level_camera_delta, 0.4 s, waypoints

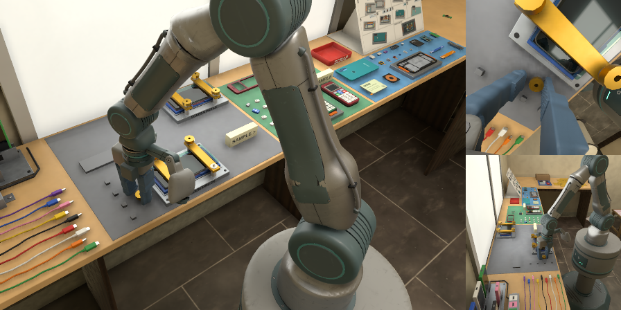R -163 748 641, 0 100 1, 87 0 -49, 31. Base. Camera 760, 4 68 73, 100 -6 0

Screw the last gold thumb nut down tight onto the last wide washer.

R500500500500500500484
